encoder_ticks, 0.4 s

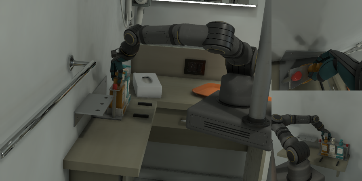R joints -96 65 -88 107 50 47 28, 477 183 144, -1 0 -100, 87 -49 -1, 25, tips 13 20 104, 18 57 106, 3 57 106. Torso joints 580. Base. Camera -361 1397 571, 50 -81 -30, -84 -54 5
957,2788,1052,3269,2619,2583,2366,25,13,20,104,18,57,106,3,57,106,580,0,0,2048

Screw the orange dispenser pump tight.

1056,2929,1013,3069,2551,2886,2788,10,14,35,100,18,47,103,3,50,103,580,0,0,2048
